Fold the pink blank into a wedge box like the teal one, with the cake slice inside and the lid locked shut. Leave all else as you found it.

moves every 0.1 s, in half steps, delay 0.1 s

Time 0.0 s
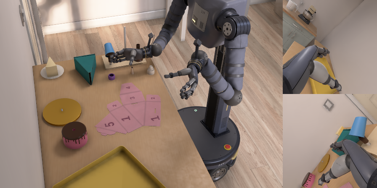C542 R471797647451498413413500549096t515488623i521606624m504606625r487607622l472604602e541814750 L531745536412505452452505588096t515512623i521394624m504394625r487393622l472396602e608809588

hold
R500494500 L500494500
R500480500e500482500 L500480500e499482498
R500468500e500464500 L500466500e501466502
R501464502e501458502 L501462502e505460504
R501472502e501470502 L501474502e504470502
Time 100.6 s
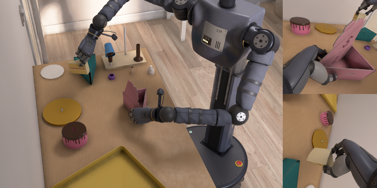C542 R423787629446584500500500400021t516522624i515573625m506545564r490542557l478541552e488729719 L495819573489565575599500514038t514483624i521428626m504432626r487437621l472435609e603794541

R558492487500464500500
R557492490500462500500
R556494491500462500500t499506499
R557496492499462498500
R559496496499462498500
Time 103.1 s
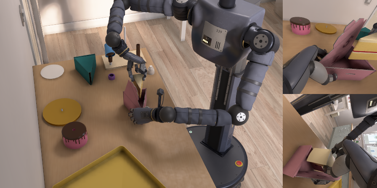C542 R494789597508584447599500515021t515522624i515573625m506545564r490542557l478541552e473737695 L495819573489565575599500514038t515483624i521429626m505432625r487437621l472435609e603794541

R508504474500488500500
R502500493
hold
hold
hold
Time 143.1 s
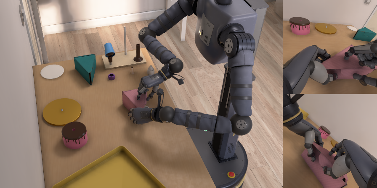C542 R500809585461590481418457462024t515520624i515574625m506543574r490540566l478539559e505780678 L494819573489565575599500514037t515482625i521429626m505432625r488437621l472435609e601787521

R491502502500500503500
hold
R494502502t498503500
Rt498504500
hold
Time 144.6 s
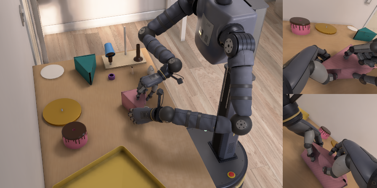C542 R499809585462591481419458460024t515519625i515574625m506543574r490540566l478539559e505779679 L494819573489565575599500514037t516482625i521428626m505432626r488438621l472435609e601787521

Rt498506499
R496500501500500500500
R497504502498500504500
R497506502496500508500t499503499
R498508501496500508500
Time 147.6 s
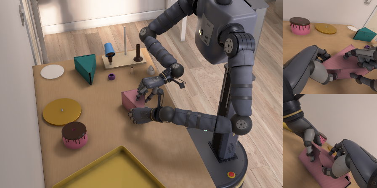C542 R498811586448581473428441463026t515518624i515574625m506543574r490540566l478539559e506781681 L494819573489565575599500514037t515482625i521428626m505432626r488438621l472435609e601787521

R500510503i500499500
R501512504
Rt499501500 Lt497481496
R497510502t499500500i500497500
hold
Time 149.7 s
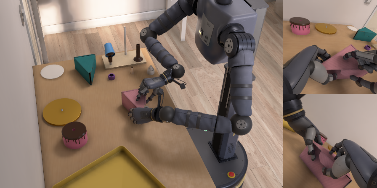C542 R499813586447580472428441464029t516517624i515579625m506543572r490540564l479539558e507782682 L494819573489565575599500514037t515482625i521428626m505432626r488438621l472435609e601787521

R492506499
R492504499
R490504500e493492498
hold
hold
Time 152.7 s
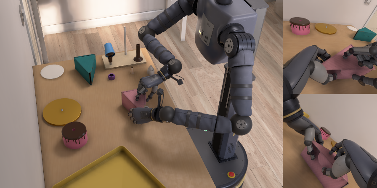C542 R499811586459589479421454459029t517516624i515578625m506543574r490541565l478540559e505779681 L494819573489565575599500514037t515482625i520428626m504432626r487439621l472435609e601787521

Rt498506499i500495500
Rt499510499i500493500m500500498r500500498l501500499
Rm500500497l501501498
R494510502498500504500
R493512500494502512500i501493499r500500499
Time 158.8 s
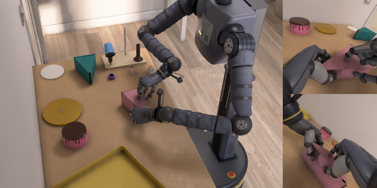C542 R499809586463591480420458457019t516522624i515570625m507543571r490540563l478540558e504778680 L494819573490565575599500514036t515482624i521429625m504433625r488440621l472435609e601787520

Rr500500497l500500498
Rt500503500m500500497r500501497l500500498
Rt499501500i500497499m500501498l500501498
R500502503t499500501i500498500
R501504504498500501500m500500501r500500501l501500500
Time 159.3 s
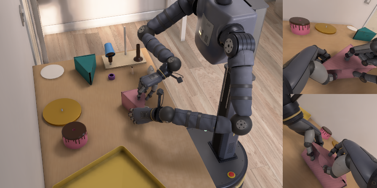C542 R499809586463591480420458457019t516523624i515569625m507544567r490541559l478541554e504778680 L494819573490565575599500514036t515482624i521429625m504433625r488440621l472435609e601787520

R500508507498500504500t499500500m500500502r500500502l501499501
R500508507498500507500m500500503r500500503l500499502
R501508504494500509500i500498500
R500508503494500512500m500500502r500500502l500500502e502502503 Lt500480496i500515496m501505499
R500510503494500512500t499500500m500500502e502502503
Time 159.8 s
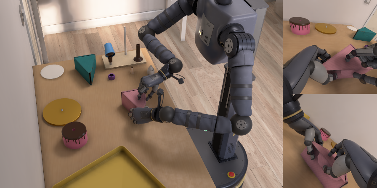C542 R500810587457588477423452459019t516523624i515570625m507544570r490541562l478540556e505779682 L494819573490565575599500514036t515482624i521429625m504433625r488440620l472435609e601787520

R500510503492500513500r500499501e505506504
R500510503492500513500r500499501l500500501e505508504
R498510504494500512500m500500501
R497508502494500509500r500500501
R494506502496500505500t499499500
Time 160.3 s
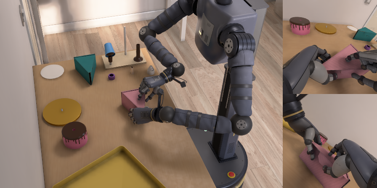C542 R500812587447580471430440462020t516522624i515571626m507544572r490540564l478540558e506780683 L494819573489565575599500514036t515482624i521429625m504433626r488440620l472435609e601787521

R491506502498502504500
R491506502500502503500i500498500
R493506500
hold
hold
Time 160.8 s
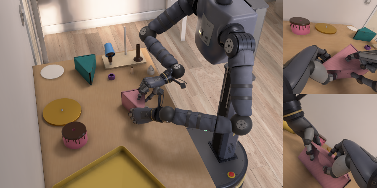C542 R499812587445578470431437463021t516521624i515570625m507544572r490540564l478540558e506781683 L494819573489565575599500514036t515482625i521429625m504433626r488440620l472435609e601787521

hold
hold
hold
R491504502
R488504501
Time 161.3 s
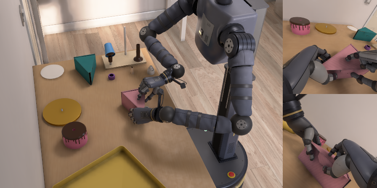C542 R499812587445578470431437463021t516521624i515570626m507544572r490540564l478540558e506781683 L494819573489565575599500514036t515482625i521429625m504433626r488440620l472435609e601787521

R488504501
R488504501
hold
hold
hold
R496506498504500495500t499501500
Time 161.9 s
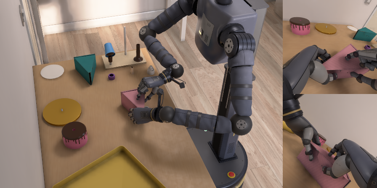C542 R498812587445578470431437463022t516520624i515570626m507544572r490540564l478540558e506781684 L494819573489565575599500514036t515482625i521429625m504433626r488440620l472435609e601787521

R499506496506498491500t500501500i500499500
R504508495502498496500t500498500i500501500
R506510495500500503500t500497500i501502500
R509510496498500504500t500495500i501503500
R511508494498498504500t499492500i501508500
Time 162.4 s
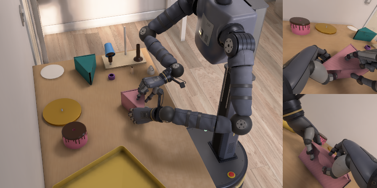C542 R499812587446579471430439462026t516518624i514574626m507544572r490540564l478540558e506781683 L494819573489565575599500514036t515482625i521429625m504433626r488440620l472435609e601787520

R511508494498498504500t499485500i501514500m500500501r500500501l500500501
R509508496i501514499m500500502
R508504497t499494500i500510499r500500501
R508502497500500500500t499502500l501499501
R506502498t500503500i500498500m499500501e500498493
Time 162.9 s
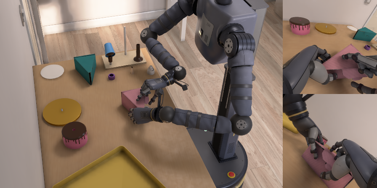C542 R501814586444577469432437463050t515503624i516591625m507544574r490540565l478540559e508783682 L494819573490565575599500514036t515482625i521429625m504433626r488440620l472435609e601787520

R503502498i500495501
R502502499t500501500 Lt499481496m500506498r500501500
Ri500495500
Ri500495500
Ri500495500
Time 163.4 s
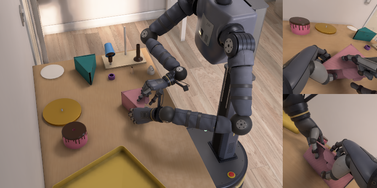C542 R502814586444577469432436463046t515506624i515591625m506544575r490540566l479539560e508783681 L494819573490565575599500514036t515482625i521429625m504433626r488440621l472435609e601787521

Ri500494500
hold
Ri500494501
hold
Ri500494501
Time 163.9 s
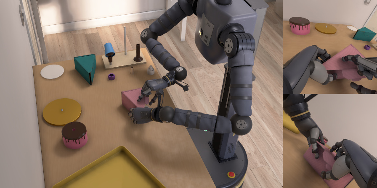C542 R502814586444577469432436463045t515506624i515589625m506544575r490540566l479539560e508783681 L494819573490565575599500514036t515482624i521429625m504433626r488440621l472435609e601787520

R500500500500502500500t500506500i500499500
R498500501498502501500t500511500i500501500
R497500502500502503500t500511500
R495498504500502503500t500510500
R497498502t500509500i500501500
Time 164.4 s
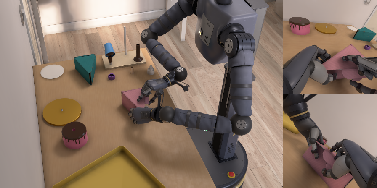C542 R502814586443576470433435464036t515515624i515590626m506544575r490540566l479539560e508783681 L494819573490565575599500514036t515482624i521429625m504433626r488440621l472435609e601787521

R497498502t500504500
R497496502t501500499i501494500m500500499
R497494502500500497500t501506498i501487500m501500497r500500497l500500498
R497494502502500496500t501512497i501483499
R498494501504500495500m500500497r500500497l501500497
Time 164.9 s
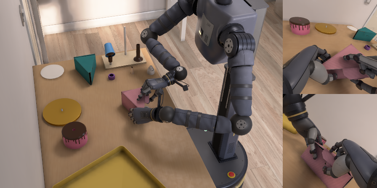C542 R501813586443576470433435464029t516521624i515586626m506544573r490540565l479539559e508783681 L494819573490565575599500514036t515482624i521429625m504433626r488440621l472435609e601787521

R501494502504500492500t500513498i501482498m500500497r500500497
R502494503504500489500t500510498i501483498m500500497l501501497 Lt499480496r499500500
R502496503504500492500t500509499i501483498m500500497r500500497
R502498503504500495500i501482497m500500497l500500498
R502500503504500495500t499507499i501482497m500500497r499500497l500500498
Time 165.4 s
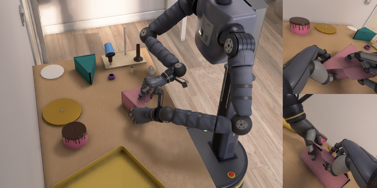C542 R502811587448581472429441462011t516534622i515578625m506544568r491540560l479540554e507782682 L494819573490565575599500514036t515482625i521429625m504433626r487440621l472435609e601787521

Rt499507498i502482497m500500497l500500498
R501502502t499509498i501487498m500500497r500501498l500501498
Rt500503500i501495500m500501498
Rt500497502i500502501m500501500r500502500l500501500
Rm500500503r499501502l500500501
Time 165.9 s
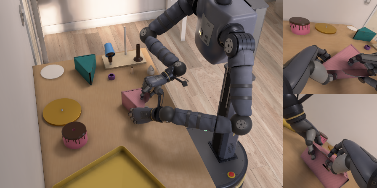C542 R502811587449582473428442462000t516540621i516566624m506544563r490541557l479540552e507782682 L494819573490565575599500514036t515482625i521429625m504433626r487440621l472435609e601787520

Ri500501500l500500502
Rt500503499i500496499
Rt499502500i499498500
R500502500498500501500t499500500i500499500
R506504501494500509500t500499500i501500500
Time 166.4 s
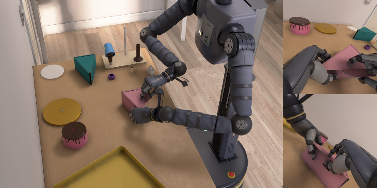C542 R502811587449582473428443462002t516538623i516568625m506544566r490542559l478541554e507782682 L494819573490565575599500514036t515482625i521429625m504433626r487440621l472435609e601787521

R510508500492502516500t501498500i501501500e507508492
R512508499492500516500t500497500i500502500
R510506497494500509500t500496500i500502500
R508506497498500501500t500494500i500503500
R505504496502500496500t500481501i500513500m500499504r500500502l500500502
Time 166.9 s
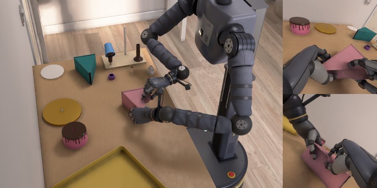C542 R504812587441574469434433466008t516535623i516572625m506544566r490542559l478541554e509784680 L494819573490565575599500514036t515482625i521429625m504433626r487440621l472435609e601787520

R505502496506500491500t499477501i500521499m500499505
R504498495508500487500t499481501i500521499m500500506r500500502
R504496495508500484500i500509499m500500503r500500502l500500502
R502494493511500482500t500496500i500496500m500500503r500500502
R502494493513500478500i499490501m500500503r500500502e492490489
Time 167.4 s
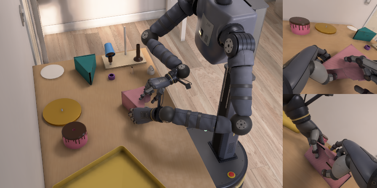C542 R506812586448581473428441463044t515510624i515595624m506543572r490542562l478540556e509784679 L494819573490565575599500514036t515482624i521429625m504433626r487440621l472435609e601787520

R500492493514500475500r500500502l501500501
R497490492514500472500i500493501m500500501l501500501
R495490494516500471500m500500499
R495490494515498474500i501495500r500499501l500499501
R496492495512498479500i501496500
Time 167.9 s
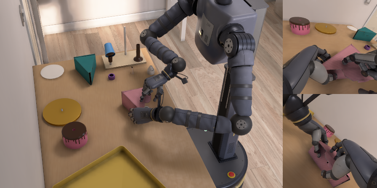C542 R506810585470594484416466457041t515508624i514586625m506543575r490542564l478540558e507781676 L494819573490565575599500514036t515482624i521429625m504433626r487440621l472435609e601787520

R499494498r500499501
R500498500r500499501l501500501
hold
hold
R499498498506502491500t500505500i500494500e494492492
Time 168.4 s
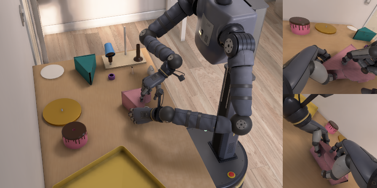C542 R506809584479597489414476455040t515509624i515585625m506543574r490540566l479539559e506780675 L494819573490565575599500514036t515482624i521429625m504433626r487440621l472435609e601787520

R499494498510502483500t500506500i500492500
R497492500512502479500t501511499i501489499m500500499r500500499l500500499
R496492501512502479500t502525495i503474495m500500497r500500497l500500497
R493490500512500479500t503539488i505461487m500500497
R491492502512500479500t503538485i505463484m500500497r500500497l501500497
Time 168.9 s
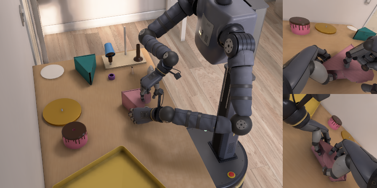C542 R506808584493600496411492455019t516523623i516570624m506543573r490540565l479540558e505778673 L494819573490565575599500514036t515482624i521429625m504433626r487440621l472435609e601787520

R487494502508500484500t498485504i497520505m500500502r500500502l500500502
R487496502506500491500t498479505i496526508m500500502r500500502l500500502
R485500504t499481505m500500502r500500502
R487502502498500504500t500493501i498513502m500500502r500500502l500500501
R491504502496500511500i499508501
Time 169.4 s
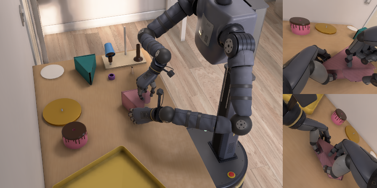C542 R504806585506600503411507455021t515521624i515571625m506543573r490540565l478540558e504777671 L494819573490565575599500514036t514482624i521429625m504433626r487439621l472435609e601787520

R496508501492500516500
R500510503488500521500
R504512505486500525500i500501500e503506520
R504510505486500525500t500502500i500499500
R502508503487500522500t500509499i501490499m500500498r500501498l501500499
